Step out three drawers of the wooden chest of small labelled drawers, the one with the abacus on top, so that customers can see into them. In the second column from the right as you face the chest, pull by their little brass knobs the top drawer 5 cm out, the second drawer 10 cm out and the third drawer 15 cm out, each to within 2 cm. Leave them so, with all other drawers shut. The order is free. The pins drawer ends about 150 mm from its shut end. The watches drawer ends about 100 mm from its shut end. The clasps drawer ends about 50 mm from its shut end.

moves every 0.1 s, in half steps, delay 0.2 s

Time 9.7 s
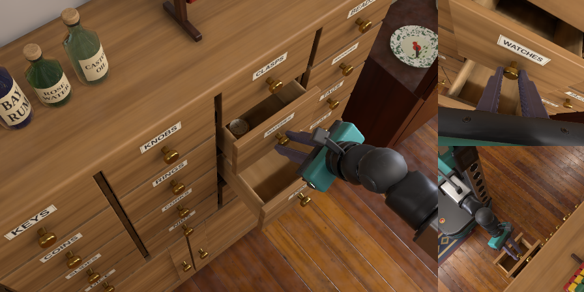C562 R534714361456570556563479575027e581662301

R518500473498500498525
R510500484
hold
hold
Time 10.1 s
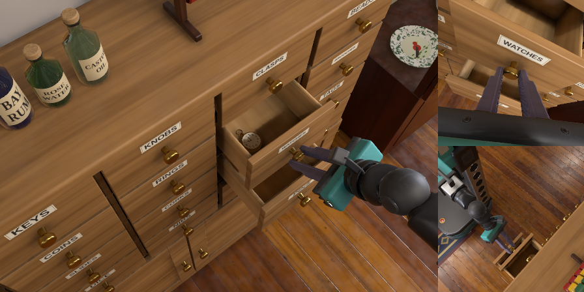C562 R539714354457571556563479575027e585662296

hold
hold
hold
hold
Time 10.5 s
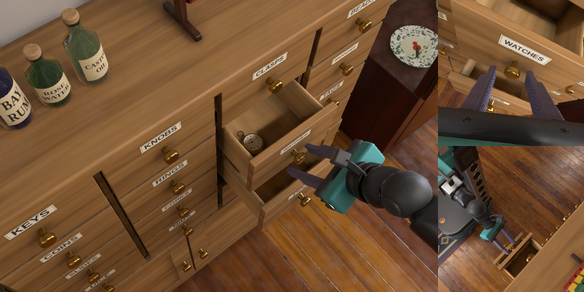C562 R539714354457571555563479575052e585661296

R507478493498500498500
R512454486495500497500
R512428486493500495500
R509412491493500495500
R500402500495500495500
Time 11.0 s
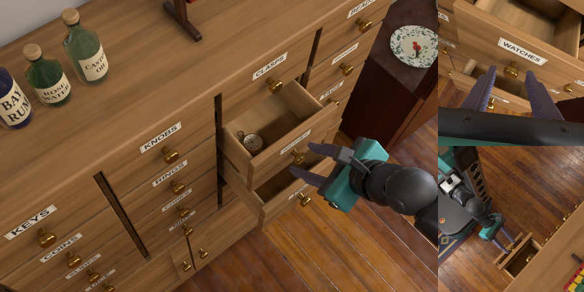C562 R541707352458573554562480576052e586653295

R492402511
R478410528498500498500
R465422546
R451444562502500502500
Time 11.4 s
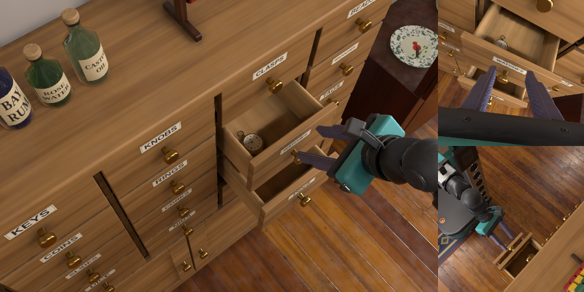C562 R540687353460576551562481576052e583635299

R444466571505500503500
R450486567505500505500
R460500555507500505500
R471504537507500507500
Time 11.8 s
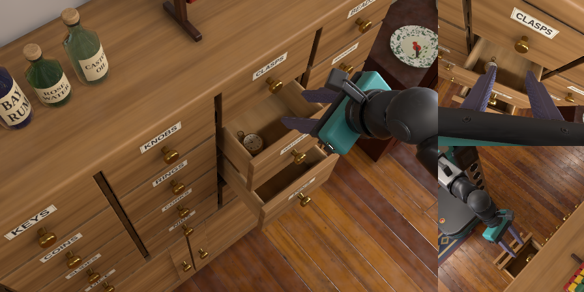C562 R530676366459575552562481576052e573628312

R481504523507500507460
R492502511505500503460
R497500507502500502460
R498500502
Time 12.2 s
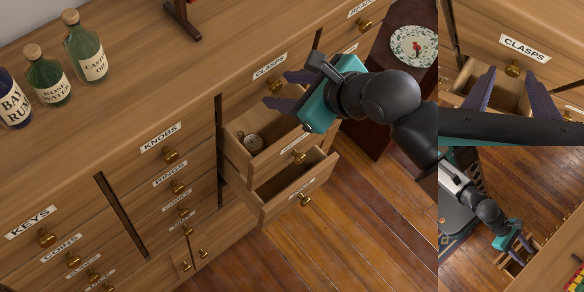C562 R524677373457571555563480575052e570631315

R500500500500500500460
hold
hold
hold
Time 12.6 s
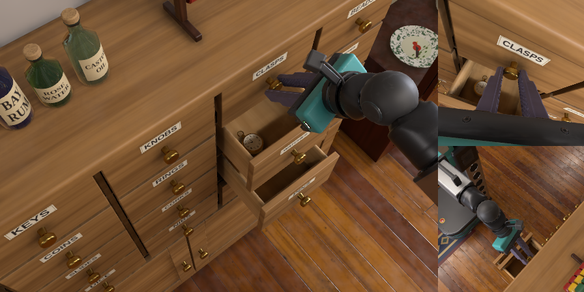C562 R524677374456571556563479575027e570631315

hold
R503500493
R510500486
R516500475
R523500468
R527500465
R525500466
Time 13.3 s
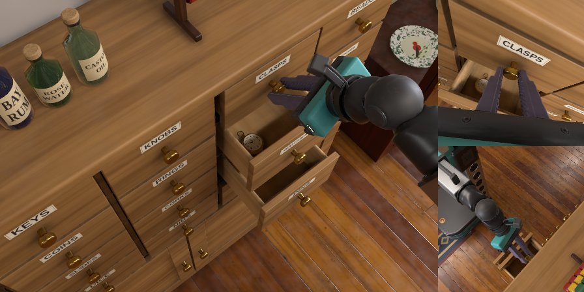C562 R527677371456571556563479575027e573631311

R520500473
R513500482500500500525
R506500489
hold
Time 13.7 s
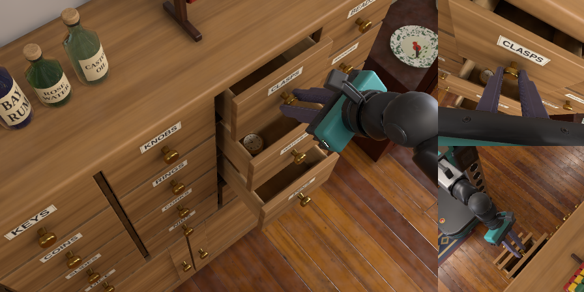C562 R531677364456571556563479575027e578632306

hold
hold
hold
hold
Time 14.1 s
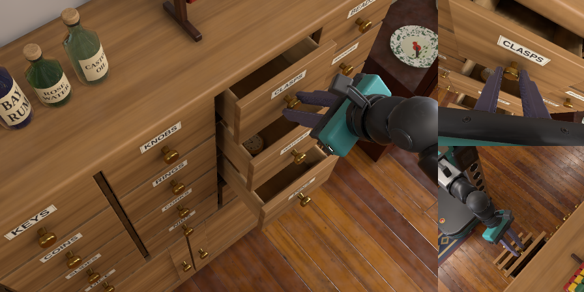C562 R532677363456571556563480575051e578632305

hold
R512492486497500496520
R526482470493500493540
R536468456486500490540
R542458447484500488536
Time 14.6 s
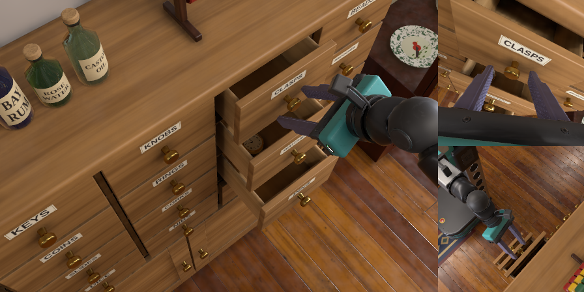C562 R533676362457572555562479575081e579629303

R544450445482500487500
R542446447482498487500
R536446456484500486500
R529452463486500488500
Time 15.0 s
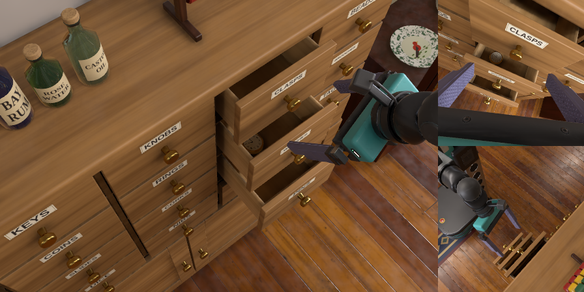C562 R542667350464581546561483578127e583615299

R522462472489500492500
R517472479491500493500
R509484491
R502494498
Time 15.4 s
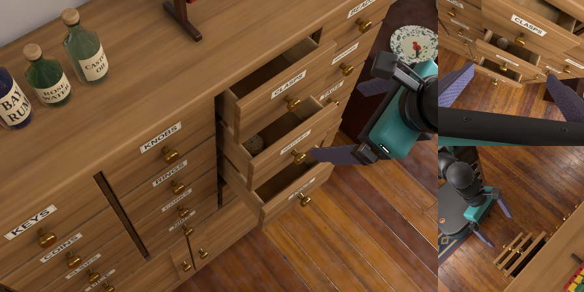C562 R548658343470587538559486579127e583605298

hold
hold
hold
hold
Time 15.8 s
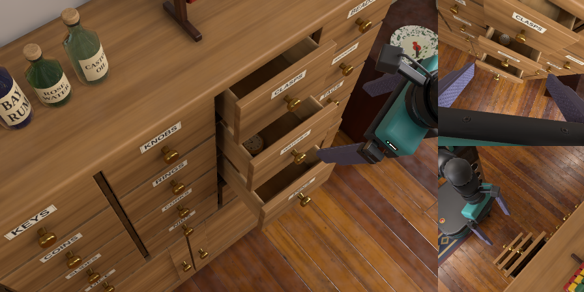C562 R548656342471588537559486579127e583604298

hold
hold
hold
hold
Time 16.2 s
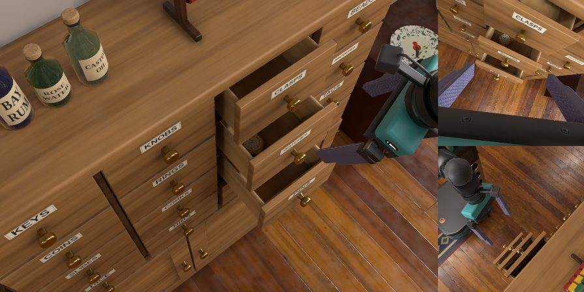C562 R548656342471588537559486579127e583604298

hold
